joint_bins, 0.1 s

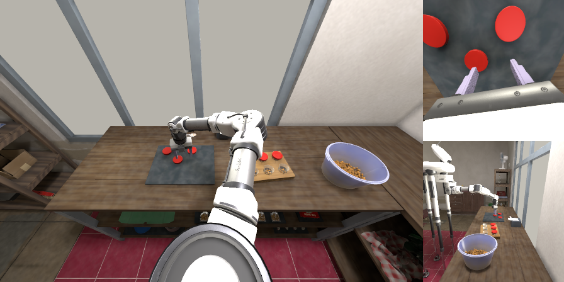R joints 25 98 -113 89 -81 67 -128, 770 152 818, 0 0 -100, 17 -99 0, 71. Torso joints 662. Base. Head -1 45. Camera 251 -1 1456, 70 -1 -71, -1 -100 0

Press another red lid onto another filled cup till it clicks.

124 127 128 125 128 128 127 164 128 128 128 128 128 128
